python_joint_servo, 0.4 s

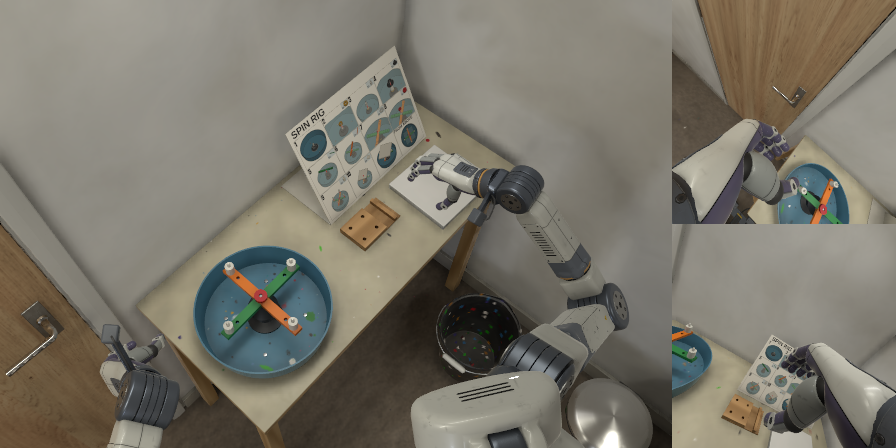R joints -12 54 46 124 69 -71 9, 459 -460 356, 40 11 -91, 92 -1 40, 70, tips 15 4 124, 21 89 125, 4 90 125, -13 90 122, -27 90 109. L joints 115 55 -96 113 -103 71 -42, 589 174 443, 38 -67 -64, -56 -72 42, 40, tips 15 -19 124, 21 -74 125, 4 -75 125, -12 -75 122, -28 -77 109. Torso joints 768. Camera 88 241 1470, 35 -39 -85, -74 -67 0
right.servo_j([-0.213, 0.943, 0.800, 2.158, 1.200, -1.240, 0.153])
right.gripper.move(0.070)
right.move_thumb(0.015, 0.004, 0.124)
right.move_index(0.021, 0.089, 0.125)
right.move_middle(0.004, 0.090, 0.125)
right.move_ring(-0.013, 0.090, 0.122)
right.move_little(-0.027, 0.090, 0.109)
left.servo_j([2.003, 0.959, -1.683, 1.967, -1.790, 1.239, -0.735])
left.gripper.move(0.040)
left.move_thumb(0.015, -0.019, 0.124)
left.move_index(0.021, -0.074, 0.125)
left.move_middle(0.004, -0.075, 0.125)
left.move_ring(-0.012, -0.075, 0.122)
left.move_little(-0.028, -0.077, 0.109)
torso.move(0.768)

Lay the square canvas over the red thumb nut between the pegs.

right.servo_j([-0.228, 0.873, 0.988, 1.974, 1.280, -1.217, -0.148])
right.move_little(-0.027, 0.092, 0.109)
left.move_index(0.021, -0.073, 0.125)
